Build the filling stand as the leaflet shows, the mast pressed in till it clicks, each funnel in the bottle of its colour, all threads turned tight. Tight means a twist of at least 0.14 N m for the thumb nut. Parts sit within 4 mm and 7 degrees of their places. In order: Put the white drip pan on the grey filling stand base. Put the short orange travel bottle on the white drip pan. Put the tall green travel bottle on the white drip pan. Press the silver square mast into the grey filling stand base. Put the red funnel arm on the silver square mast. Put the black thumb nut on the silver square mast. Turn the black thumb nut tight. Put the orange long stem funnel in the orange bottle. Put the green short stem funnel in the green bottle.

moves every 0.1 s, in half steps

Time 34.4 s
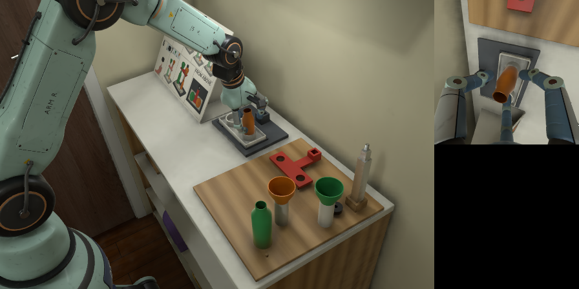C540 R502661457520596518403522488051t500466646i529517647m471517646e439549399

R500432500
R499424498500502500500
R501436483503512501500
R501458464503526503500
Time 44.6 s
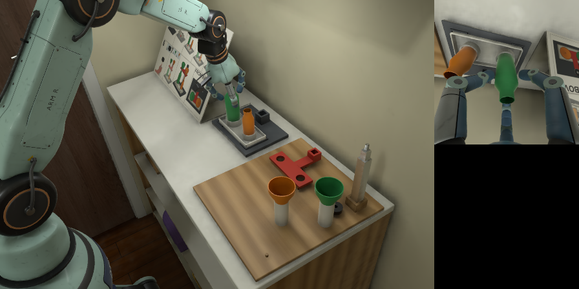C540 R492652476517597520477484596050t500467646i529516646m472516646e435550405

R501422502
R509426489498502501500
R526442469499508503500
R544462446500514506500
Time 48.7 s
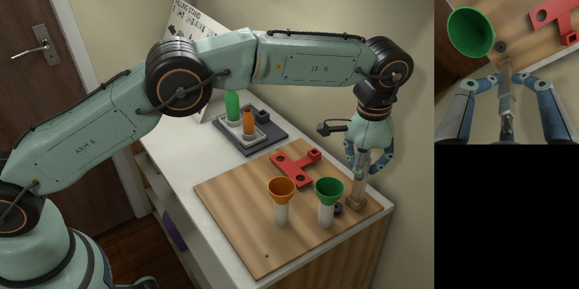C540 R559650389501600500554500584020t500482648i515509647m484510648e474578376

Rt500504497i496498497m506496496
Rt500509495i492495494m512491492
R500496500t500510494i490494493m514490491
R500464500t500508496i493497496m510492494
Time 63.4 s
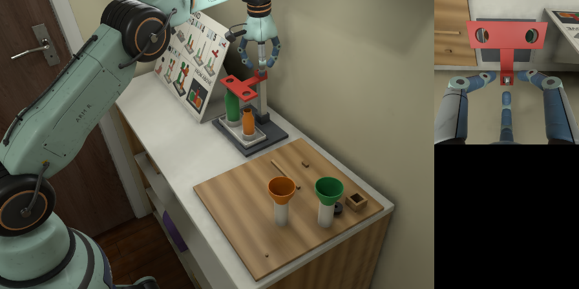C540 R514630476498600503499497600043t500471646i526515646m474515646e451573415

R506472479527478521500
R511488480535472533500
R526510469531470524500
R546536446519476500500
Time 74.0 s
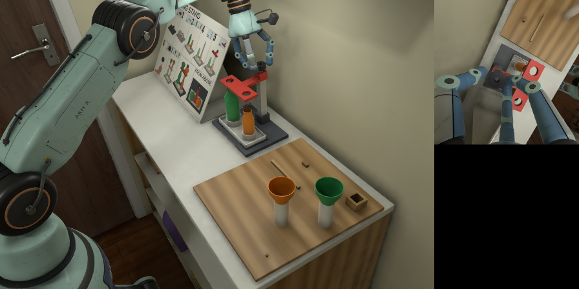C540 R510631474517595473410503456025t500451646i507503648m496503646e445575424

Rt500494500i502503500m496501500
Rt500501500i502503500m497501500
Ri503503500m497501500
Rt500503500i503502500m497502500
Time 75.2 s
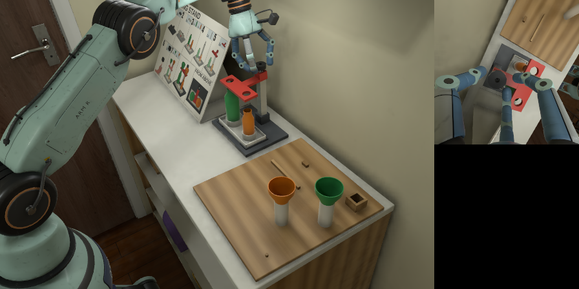C540 R510631474516595474410503456044t500454646i520512647m481511646e445576424

R509498503516500510500t500512500m491505501
R513496502518500511500t500512500
R513498502518500511500t500499500i500499500m500500499
R512498505518500511500t500502499i495496498m506497498
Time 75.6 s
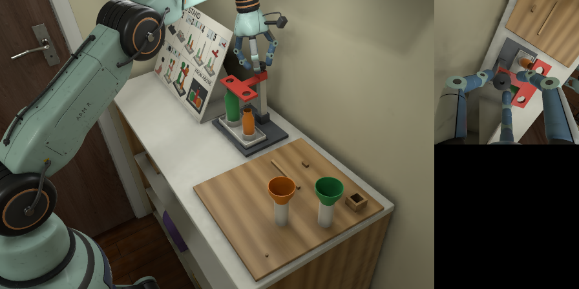C540 R512630475508599486410502456045t500464646i524514646m476514646e448575421

R511498503518500511500t500506498i489494496m511494496
R511498503518500511500t500510497i487493494m512493495
R511498503516500512500t500502501i506504502m494503502
R508500504511500507500t500501502
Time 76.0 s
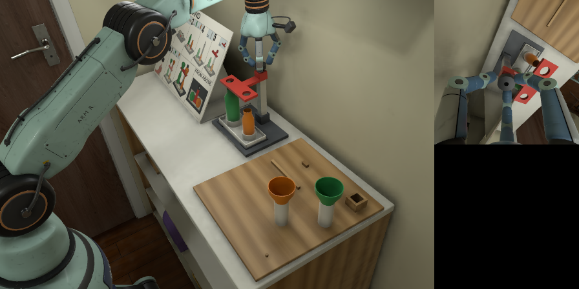C540 R514630476500600499410500456035t500470645i521513645m480512645e451576417

Ri508503502m491504503
Ri503501501m496502501
hold
R499498498t500505500i496498500m505497500
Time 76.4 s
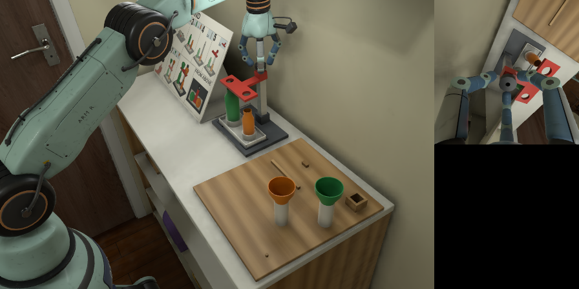C540 R514630477500600500410500456042t500472646i525515647m475515647e452576417

R499498498i495497500m505497500
R499498498t500505500m505497500
R499498498t500505500i496497500m505497500
Rt500505500i495497500m505497500
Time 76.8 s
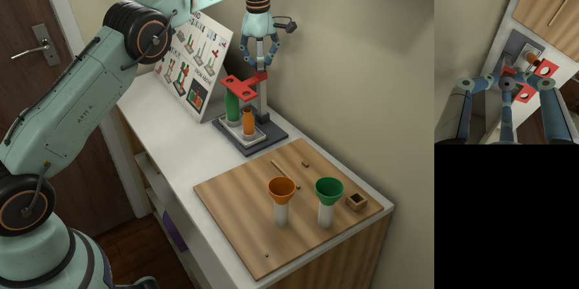C540 R514629476500600500410500456029t500478647i520511647m481511647e452575417

Rt500499500m505497500
Rt500502499i497499499m503498499
Rt500507497i493496496m508496496
R500502500500508500500t500512495i488493493m513493493
R500502500500548500500t500512495i486492493m514492492
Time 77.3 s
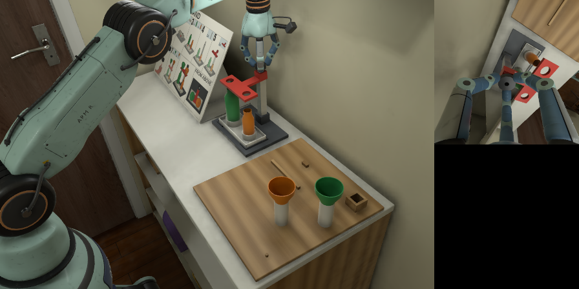C540 R514630476500600500409500458026t500479646i519510646m483510647e451575417

R500500500500590500500
R500500500499608498500i486494494
R500500500499610498500
R498500501500610500500
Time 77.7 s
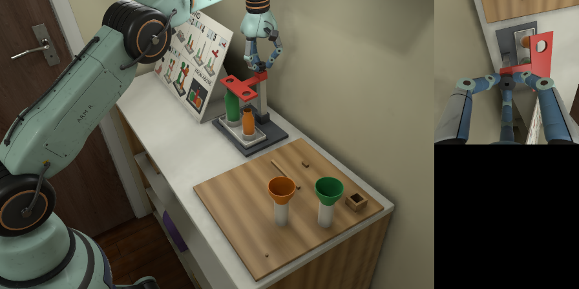C540 R514630476500600500405501532025t500479646i519509646m483511646e451574417

R500500500500612500500
R500500500500612500500i485495494m512490494
R498500501500610500500
R498500501500612500500
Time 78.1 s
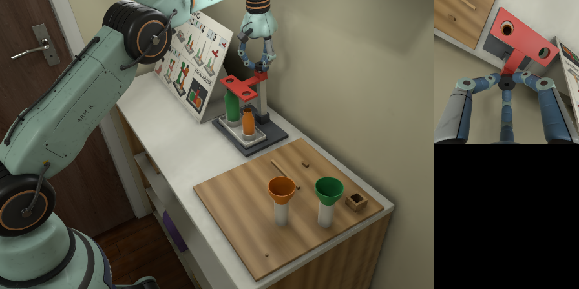C540 R514630476500600500461500592025t500479646i518509646m483510647e451575417

R500500500499612498500
R500500500499612498500
R500500500500612500500
R500500500500612500500
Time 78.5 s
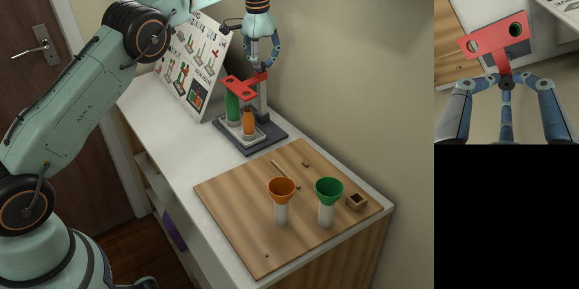C540 R514630476500600499544500590025t500479646i518510646m482510647e451575417

R500500500499612498500
R500500500499610498500
R500500500502610499500
R500500500502612499500
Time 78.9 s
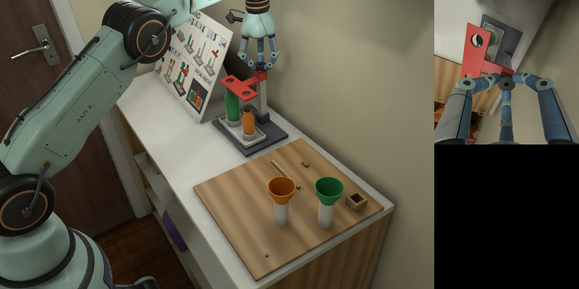C540 R514630476500600499597500526025t500479646i518510646m482510647e451574417

R500500500500610500500i487494494m514491492
R500500500499612498500
R500500500499604498500
R500500500500564500500
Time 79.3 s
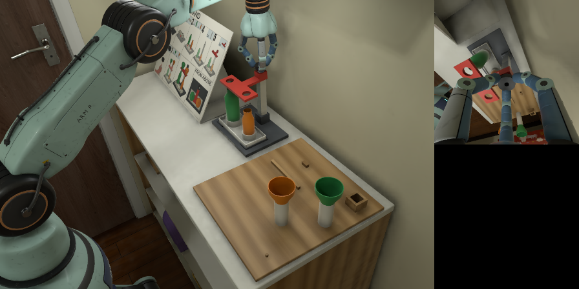C540 R514630476501600499584499446025t500479646i518510646m482510647e451574417

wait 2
R500500500500500500500
Rt500508497i490496496m510493495
Rt500503499i496499499m504497499
Rt500499500i501500500m499500500
Rt500497500i503501500m497501500
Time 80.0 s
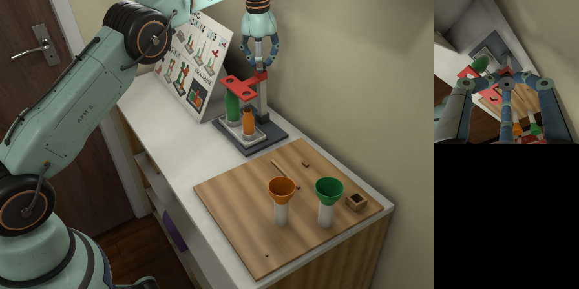C540 R514630476500600499579499439028t500477647i520510647m481511647e451575417

R500500500i502501500
hold
Ri501501500m498501500
R500500500500492500500i501501500m499501500
R500500500500478500500
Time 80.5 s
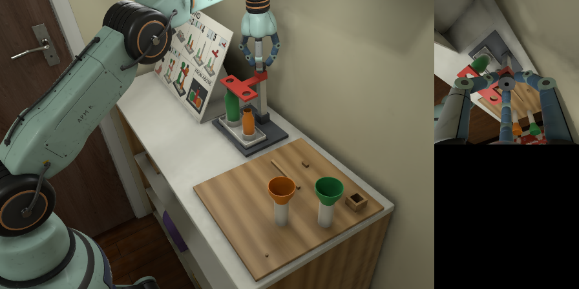C540 R514630476500600499580499441032t500476646i521511647m478512647e451575417

R500500500500442500500t500499500i500501500
R500500500500408500500i500501500
R500500500501392502500
R500500500501390502500
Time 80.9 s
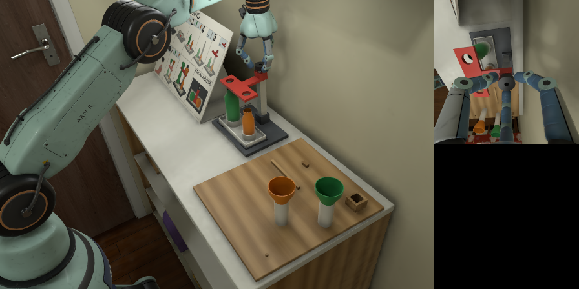C540 R514630476500600499600500497034t500475646i521512647m478512647e451575417

R500500500500388500500
R500500500500388500500
R498500501500388500500
R500500500498390501500
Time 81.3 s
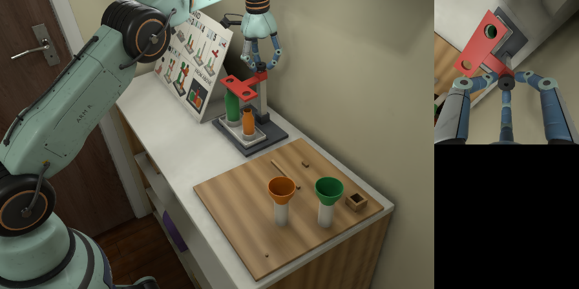C540 R514630476501600500567500574034t500475646i522513647m478512647e451574416

R500498500498390501500
R500500500501390502500
R500500500501390502500
R500500500500388500500
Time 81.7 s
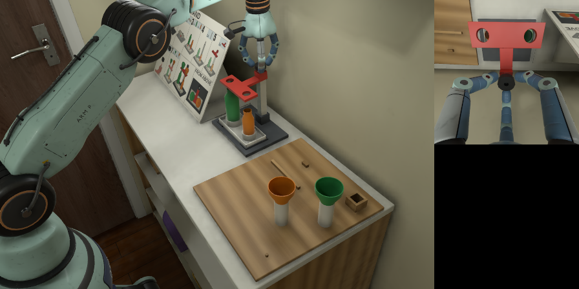C540 R514630476500600500490500599034t500475646i522513647m478512647e451574416

R500500500500388500500
R500500500498390501500
R500500500498390501500
R500500500501390502500
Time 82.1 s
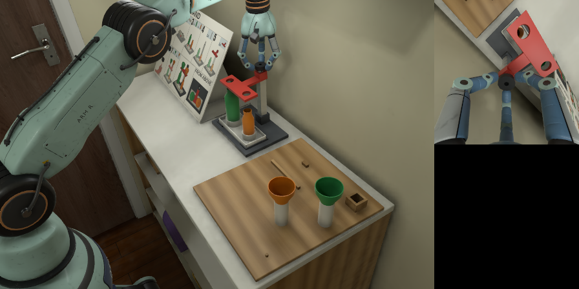C540 R514630476500600499418501558034t500475646i522513647m478512647e451575417

R500500500501388502500
R500500500500388500500
R500500500500388500500
R500500500500396500500
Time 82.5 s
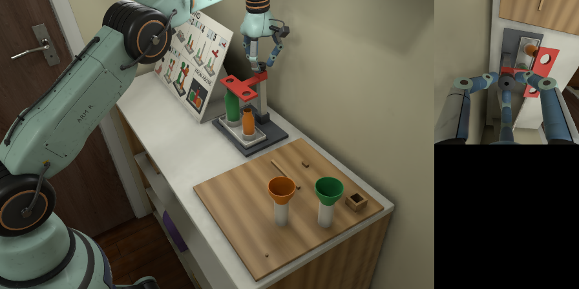C540 R514630476500600499403500476034t500475646i522513647m478512647e451575417

R500502500500436500500
R500500500500478500500
hold
hold
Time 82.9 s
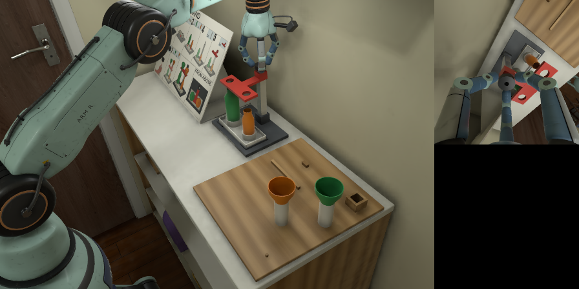C540 R514630476500600499414500449034t500475646i522513647m478512647e451575417

Rt500505500i495497500m505497500
hold
Rt500505500m505497500
Rt500501499i497498498m504498498
Rt500505498i492495496m509495496
Rt500509496i487493494m514492493
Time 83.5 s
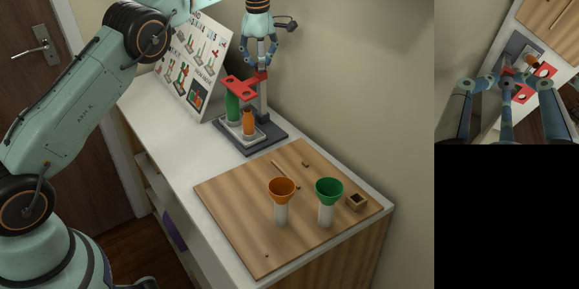C540 R514630476500600499414500449027t500478646i519511647m481510647e451575417

R500500500500508500500t500511495i486492493m515492492
R500500500500548500500
R500500500500592500500t500510496
R500500500500608500500i486493493m513491493
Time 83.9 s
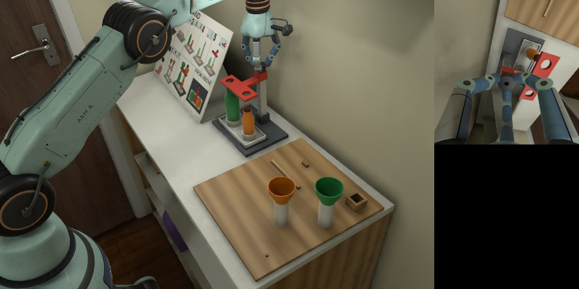C540 R514630476500600499401500483025t500479646i518510646m483511647e451575417

R500500500499612498500
R500500500499614498500
R500500500500614500500
R499500498500616500500
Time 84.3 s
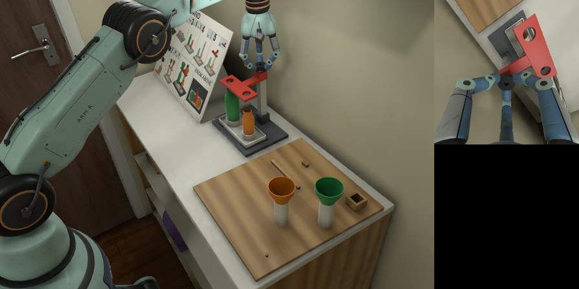C540 R514630476500600500423500564025t500479646i518510646m482510647e451575417

R499500498499614498500
R500500500499612498500
R500500500500614500500
R500500500502614499500
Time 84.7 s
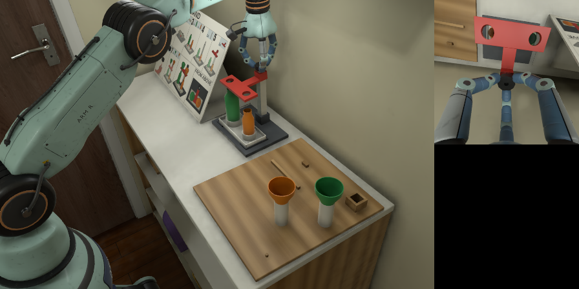C540 R514630476500600499500501600025t500479646i518510646m482510647e451575417

R499500498501612497500
R497500499500614500500
R498500501500612500500
R500500500500612500500
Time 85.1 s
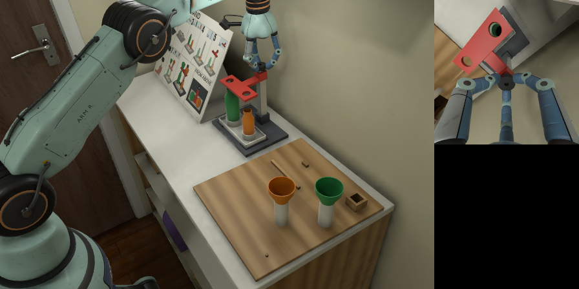C540 R514630476500600499576500565025t500479646i517510646m482510647e451574417

R498500501500614500500
R498500501499612498500
R498500501499612498500
R498500501500614500500
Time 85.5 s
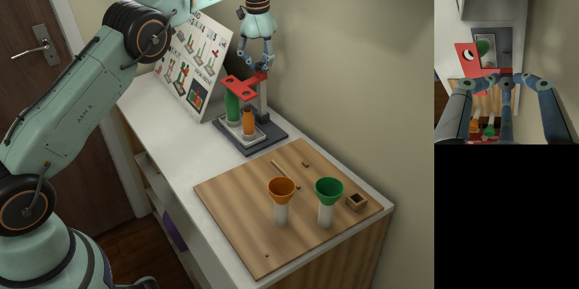C540 R514630476500600499599499485025t500480646i518511646m482510647e451575417

R500500500502608499500
R501500502499566498500
R498500501500522500500
R501500502500504500500t500508497i489493495m512491494
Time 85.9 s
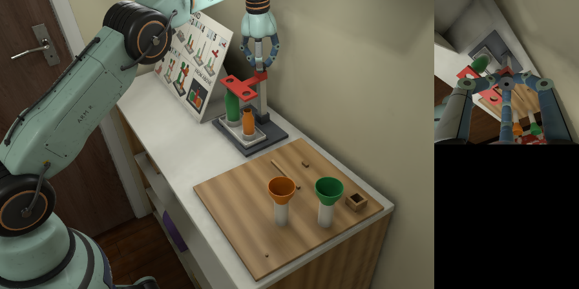C540 R514630476500600499578499438025t500480646i518511646m482510647e451575417

Rt500509496i488492494m513490493
Rt500510496i487492494m514490493
Rt500508497i490494496m511493495
Rt500503499i497498499m504498499
Rt500499500i501500500m499501500
R498500501t500497500i503501500m497501500
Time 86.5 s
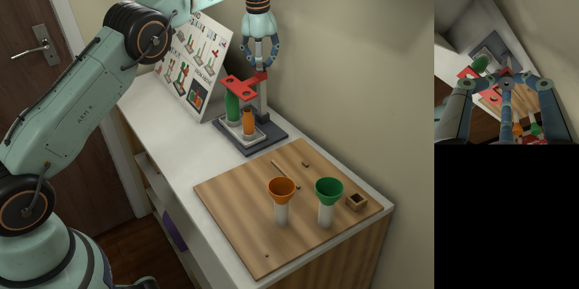C540 R514630476500600499579499438027t500479646i518511647m481511647e451575417

Rt500497500
R500500500
hold
Rm499501500
R500500500500498500500i501501500
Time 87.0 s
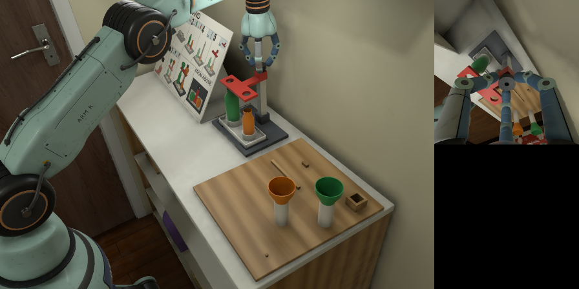C540 R514630476500600499579499438032t500476646i521512647m478512647e451575417

R500500500500492500500m500501499
R500500500500478500500
R500500500500442500500t500499500
R500500500500408500500
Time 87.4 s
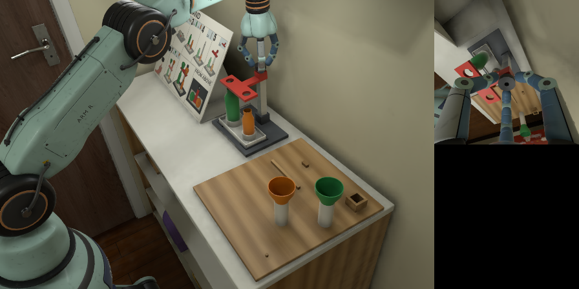C540 R514630476500600499591499458033t500475646i521513647m478512646e451575417

R500500500501392502500
R500500500501388502500
R500500500500388500500
R500500500500388500500
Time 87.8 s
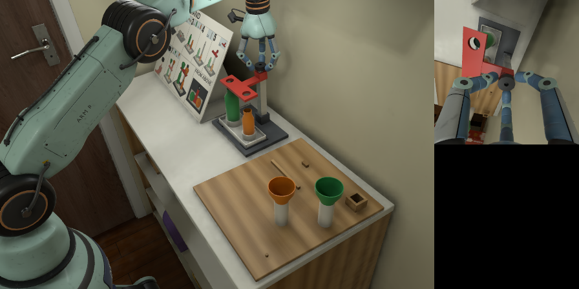C540 R514630476501600500592500538034t500475646i521513647m478513646e451574416

R500498500498388501500
R500500500498388501500
R500500500501390502500
R500500500501390502500
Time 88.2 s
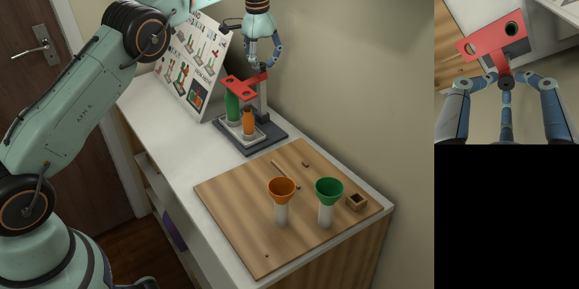C540 R514630476500600500531500595034t500475646i521513647m478513646e451574416

R500500500500390500500
R500500500500388500500
R500500500498386501500
R500500500498390501500
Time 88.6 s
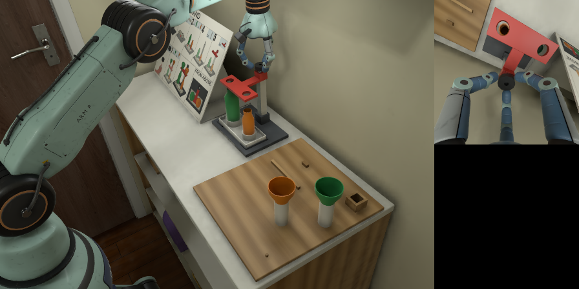C540 R514630476500600500449501586034t500475646i521513647m478513646e451574417

R500500500501388502500
R500500500501388502500
R500500500500388500500
R500500500500390500500
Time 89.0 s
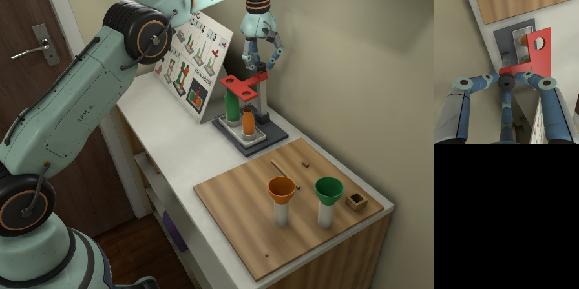C540 R514630476500600500402500518034t500475646i521513647m478513646e451575417

R500500500500388500500
R500502500500396500500
R500500500500436500500
hold
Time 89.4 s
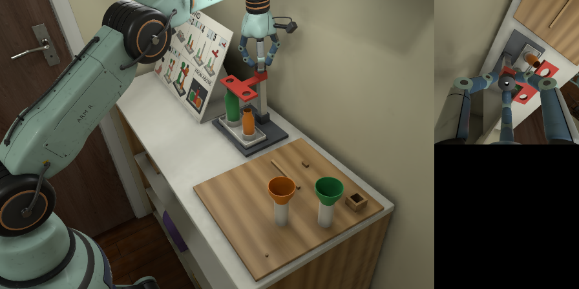C540 R514630476500600500413500450034t500475646i521513647m478513646e451575417

hold
hold
Rt500505500i496497500m504498500
hold
Rt500505500i496497500m504498500
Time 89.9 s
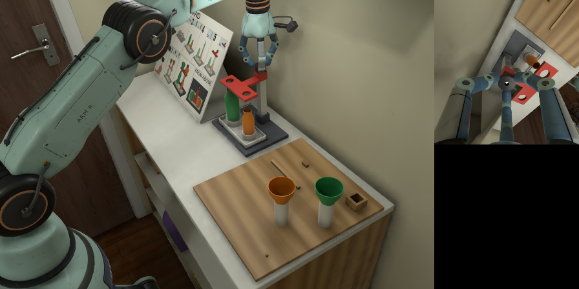C540 R514630476500600500414500449029t500478647i520511647m481511646e451574417

Rt500499500i499500500m504498500
Rt500503499i495497498m503498499
Rt500508497i490494495m508495496
Rt500510496i489494494m509495495
Ri490494495
R500500500500524500500t500508497
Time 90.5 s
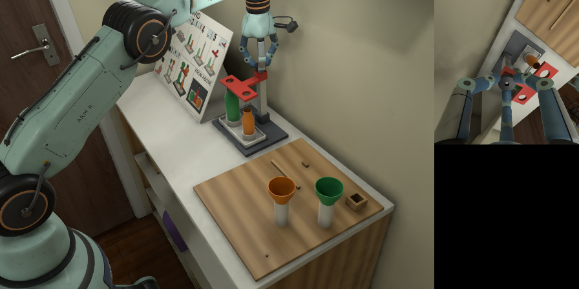C540 R514630476500600500413500451026t500479646i518510646m482511646e451574417

R500500500500570500500
R500500500500604500500m508494496
R498500501500614500500i489495496
R498500501500612500500t500509496i487494494m510493495
